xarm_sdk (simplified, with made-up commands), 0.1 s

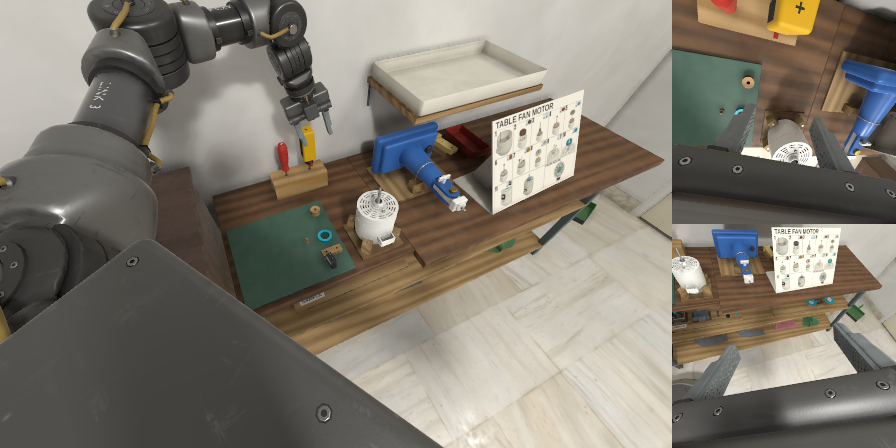R 450 -379 440, 72 42 -56, 66 -66 35, 110. L 632 436 275, 19 -13 -97, 80 -55 23, 64. Base. Head 33 52. Camera 114 41 713, 52 34 -79, 54 -84 0
right.set_servo_cartesian([450.2, -378.8, 440.3, 147.6, -48.5, 70.6])
right.set_gripper_position(850)
left.set_servo_cartesian([632.0, 436.3, 274.9, 166.7, -0.1, 55.6])
left.set_gripper_position(493)
base.move(0.0, 0.0, 0.0)
head.move(32.8, 51.7)

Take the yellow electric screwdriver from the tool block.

right.set_servo_cartesian([450.0, -378.7, 440.3, 147.6, -48.5, 70.6])
left.set_servo_cartesian([638.0, 471.1, 271.8, 166.4, 6.7, 81.1])
base.move(0.1, 0.0, 0.0)
